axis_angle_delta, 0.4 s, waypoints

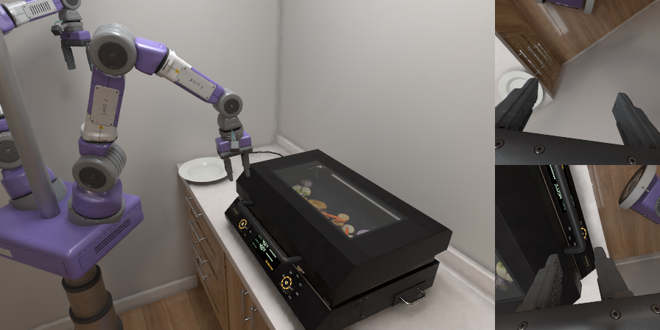R 228 -497 313, 8 -9 -99, -61 78 -12, 42. L 377 174 572, 0 0 -100, 0 100 0, 94. Camera -578 -831 780, 84 32 -45, 35 -94 -2

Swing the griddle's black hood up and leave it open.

right position: 1.5 -1.2 -14.6; rotation: -0.19 -0.12 0.97 6.9
left position: 0.0 0.0 0.0
